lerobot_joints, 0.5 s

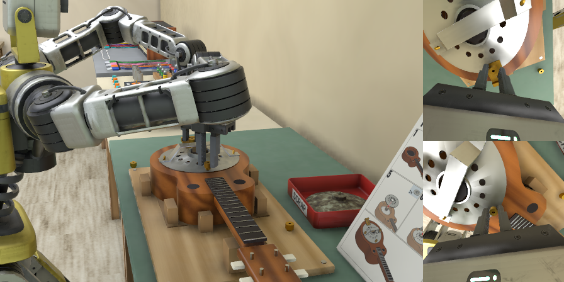R joints 111 50 -102 120 -76 87 37, 370 -177 95, 0 0 -100, 52 -85 0, 20. L joints 113 10 -106 91 -67 79 113, 415 -15 99, 0 0 -100, -61 79 0, 23. Torso joints 348. Base. Camera -145 -1092 485, 47 82 -31, 87 -50 0
{"right_j1.pos": 110.7, "right_j2.pos": 49.7, "right_j3.pos": -101.7, "right_j4.pos": 119.6, "right_j5.pos": -76.3, "right_j6.pos": 87.5, "right_j7.pos": 36.7, "right_grip.pos": 18, "left_j1.pos": 113.3, "left_j2.pos": 10.1, "left_j3.pos": -106.1, "left_j4.pos": 90.8, "left_j5.pos": -66.8, "left_j6.pos": 78.7, "left_j7.pos": 113.0, "left_grip.pos": 21, "t1.pos": 347.8, "forward.pos": 0.0, "left.pos": 0.0, "turn_left.pos": 0.0}

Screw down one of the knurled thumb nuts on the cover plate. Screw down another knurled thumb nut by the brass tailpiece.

{"right_j1.pos": 113.3, "right_j2.pos": 49.4, "right_j3.pos": -104.7, "right_j4.pos": 119.6, "right_j5.pos": -75.2, "right_j6.pos": 85.6, "right_j7.pos": 91.8, "right_grip.pos": 0, "left_j1.pos": 109.0, "left_j2.pos": 11.1, "left_j3.pos": -100.9, "left_j4.pos": 90.7, "left_j5.pos": -71.2, "left_j6.pos": 82.9, "left_j7.pos": 58.4, "left_grip.pos": 0, "t1.pos": 347.9, "forward.pos": -0.2, "left.pos": 0.0, "turn_left.pos": 0.0}
